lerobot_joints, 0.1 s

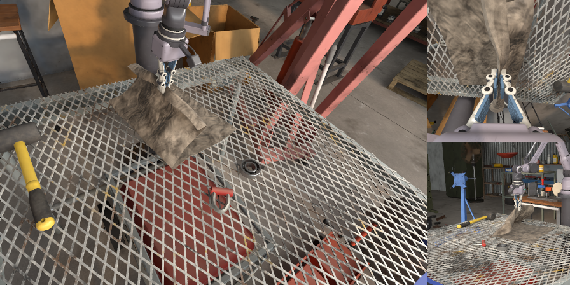R joints -29 28 142 -6 94 -26, 369 173 151, -1 -13 -99, 81 -58 7, 3. Camera 944 345 553, -70 -1 -72, -14 98 13
{"j1.pos": -28.8, "j2.pos": 28.1, "j3.pos": 141.8, "j4.pos": -6.4, "j5.pos": 94.5, "j6.pos": -25.8, "grip.pos": 3}

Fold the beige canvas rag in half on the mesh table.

{"j1.pos": -34.5, "j2.pos": 31.8, "j3.pos": 149.7, "j4.pos": -6.9, "j5.pos": 95.1, "j6.pos": -19.6, "grip.pos": 4}
